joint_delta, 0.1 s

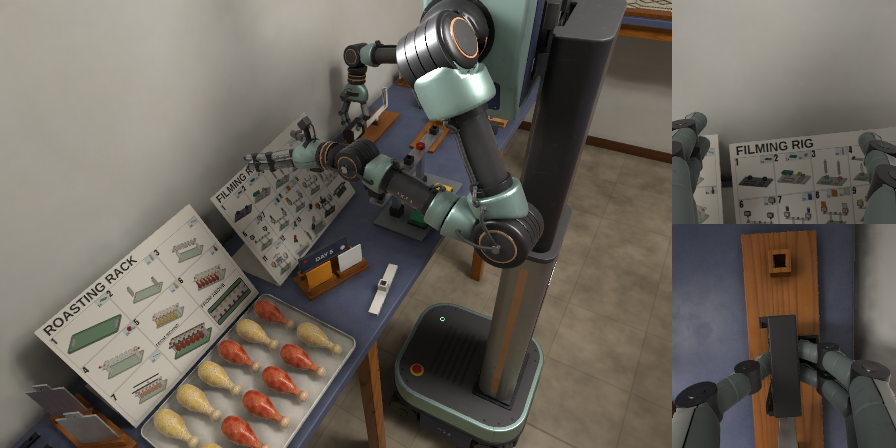R joints 32 12 47 25 -81 -9, 565 -290 93, 1 26 -97, 100 -3 0, 16, tips 0 -16 145, 12 17 146, -12 17 146. L joints -36 10 139 0 -23 92, 452 238 383, 98 -7 -18, -10 -99 -11, 126, tips 0 75 145, 12 -74 147, -12 -74 147. Torso joints 930. Base. Camera -185 906 1000, 43 -58 -69, -86 -51 -11

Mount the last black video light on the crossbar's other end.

R495502515502492509485t500525488i500480491m500480492 L500500500500500501500 B500500500
